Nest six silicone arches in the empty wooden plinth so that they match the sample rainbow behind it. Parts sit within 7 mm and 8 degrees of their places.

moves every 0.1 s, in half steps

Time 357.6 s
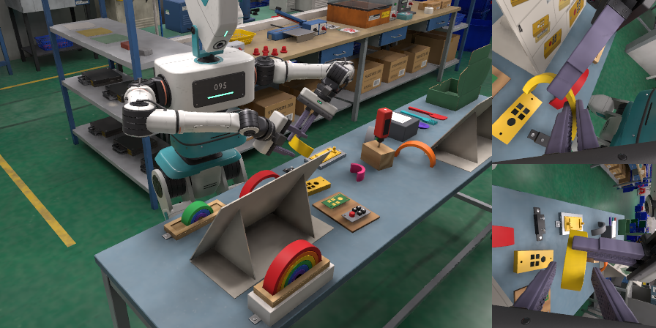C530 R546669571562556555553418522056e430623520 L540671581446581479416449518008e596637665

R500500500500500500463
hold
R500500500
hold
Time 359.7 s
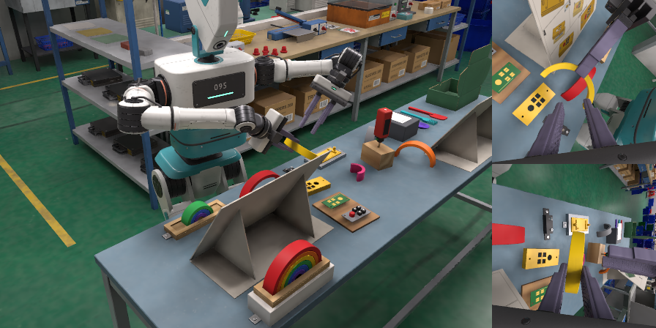C530 R539668568559561553553421532024e426619520 L555661584451584477413453512035e595633669

R399486467448462494500e434456506 L609516504509476482527
R389490465443454497500 L616524505508474480500
R387490464442450500500 L618526504506472481500
R384492463445444501500 L618526504506472481500
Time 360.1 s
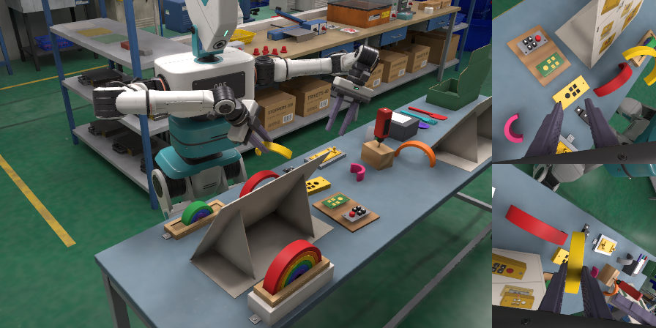C530 R516665561547578541533442575024e411610521 L580665585467591474407464492050e595633672

R383492462448442503500 L620524504506472479500
R385496461453440508500e447484515 L619524502504472480500
R389502456453438510500e454486516 L620524504501472479500
R397518448455434513500 L620524504501470479500
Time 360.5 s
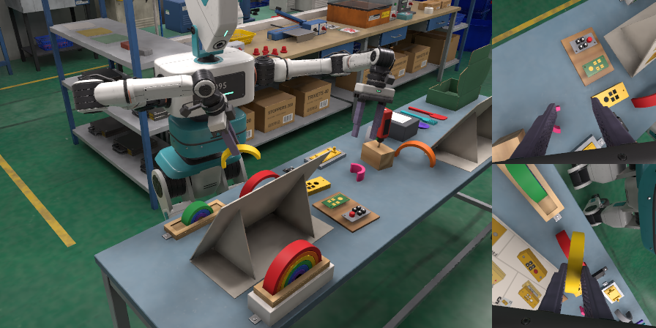C530 R491664552529592525494475597024e398608525 L606671586485595471407477472062e595633672

R402534441459434516500 L618524504501470479500
R407548434465434519500 L619524502499472480500
R414554433469436522500 L619522502499472480500
R429560446476446519500e483516502 L619522502497470481500e502498486
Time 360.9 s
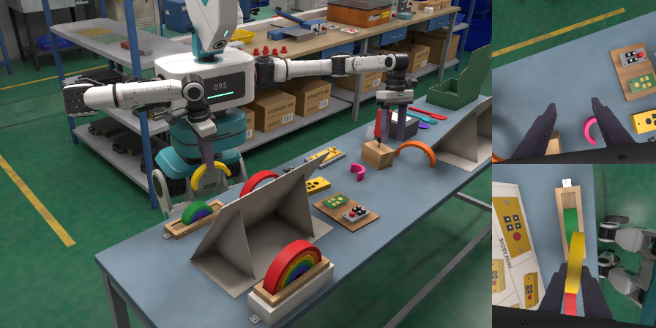C530 R471674538508599508449498586024e391612525 L632675587504596471413489452062e595634670

R447562459483460515500 L619522502495472480500
R471552477489476510500 L615518503495474480500
R489536492 L604518503496476482500
R497518499 L579514501495480485500
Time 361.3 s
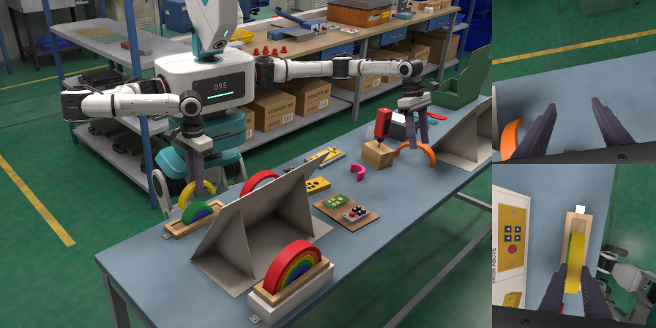C530 R464685533500600500433500575024e389615525 L656680588521593471423497436062e596634665

R500506500500500500500 L551508499497488488500
R500500500 L526502498497494495500
hold
hold
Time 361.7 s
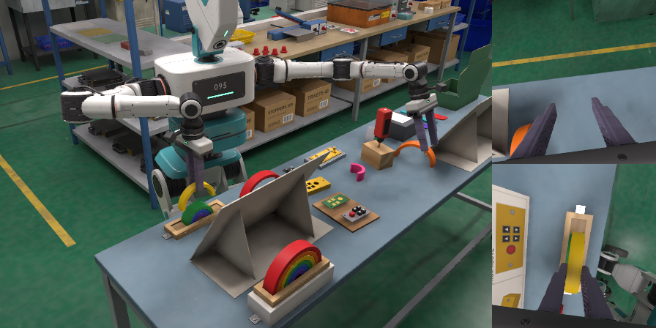C530 R464686533500600500433500575024e389615525 L663681588527592470427499431062e596635663

hold
R499510498
R499522498500502500500
R497538499
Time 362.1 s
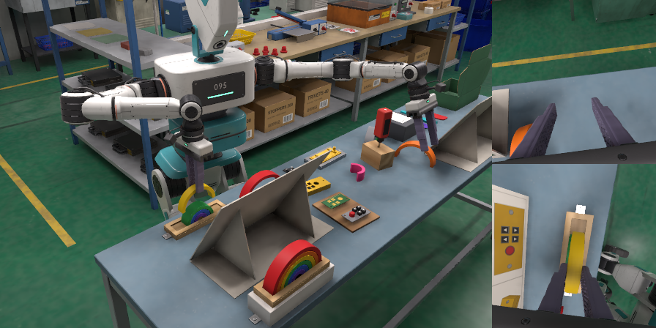C530 R464688532500600500434500575024e389616525 L663681588527591470427499431062e596635664

R496548497499502498500
R499548498
R500540500499502498500
R500528500
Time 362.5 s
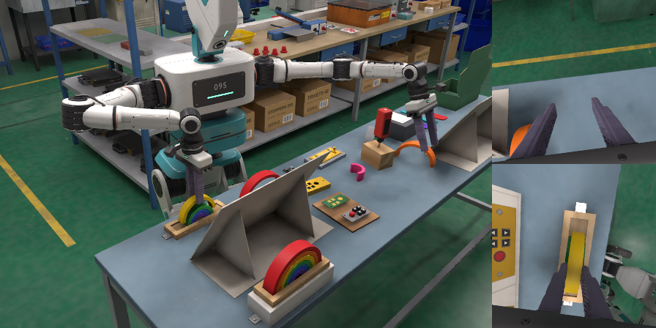C530 R463698532501600500435501576024e389621524 L663681588527591470427499431062e596635664

R500518500
R500512500
R500506500
hold
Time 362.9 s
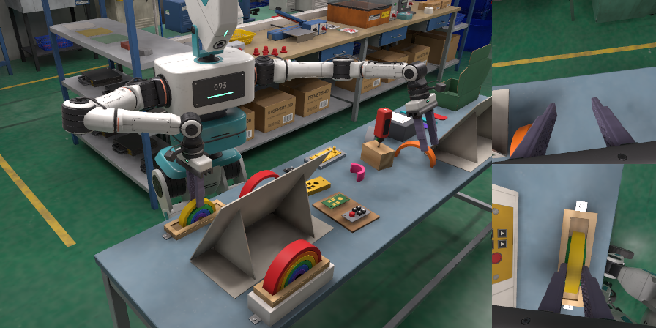C530 R464700532501600499435501576024e389622523 L663681588527591470427499431062e596635664

hold
R500500500500500500500
hold
hold
hold
R500500500500500500538
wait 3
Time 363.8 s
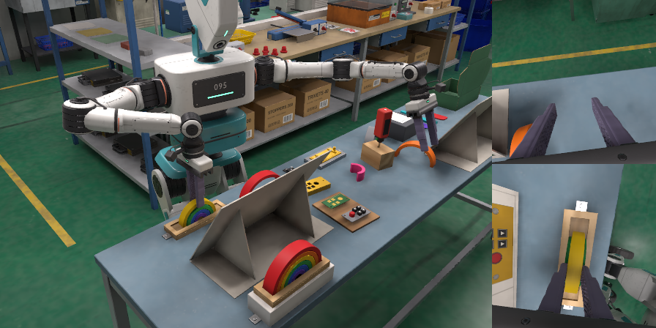C530 R464700532501600499435501576026e389622523 L663681588527591470427499431062e596635664

hold
hold
hold
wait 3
R500492500
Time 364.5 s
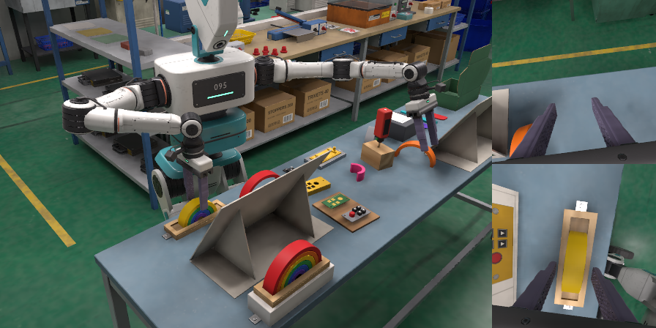C530 R464700532501600499435501576062e389622523 L663681588527591470427499431062e596635664

R498482501
R498468501
R500460500
R500464500
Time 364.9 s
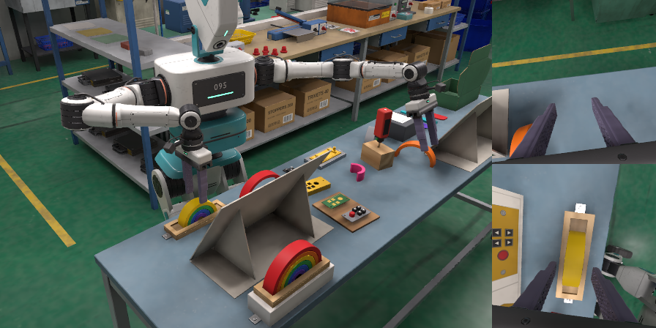C530 R463693532501600499435502576062e388620524 L663681588527591470427499431062e596635664

R502474499
R500486500
hold
hold
hold
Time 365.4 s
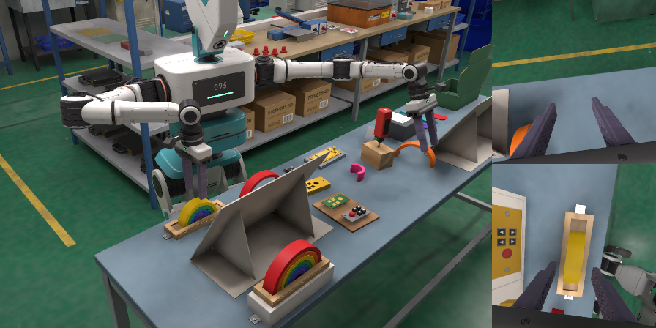C530 R463691532501600499435502576062e388619524 L663681588527591470427499431062e596635664

B498500505
B492500519
R501500502 L499500503 B484500537
R502498504500500500500 L501500506 B479499549
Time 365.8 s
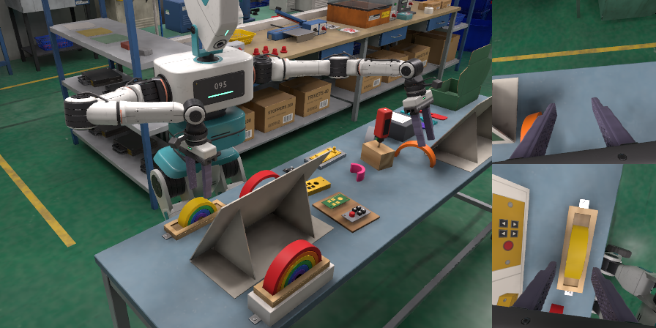C530 R468691535501600499431501572062e393619523 L663681602529592472431500427062e592635674

L501500506 B479499551
B483499541
B490500523
L500500496502500499500
